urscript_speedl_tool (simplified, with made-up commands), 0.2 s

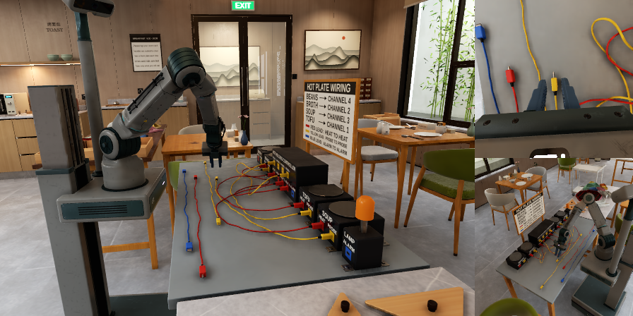R -107 365 1344, -2 87 49, 100 1 2, 24. Base. Camera 441, -1 24 97, 100 3 0

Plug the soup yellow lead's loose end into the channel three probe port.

speedl(in_tool([0.004, -0.007, 0.029, 0.00, 0.00, 0.00]), a=5)
rq_move(200)
set_base([0.000, 0.000, 0.00])
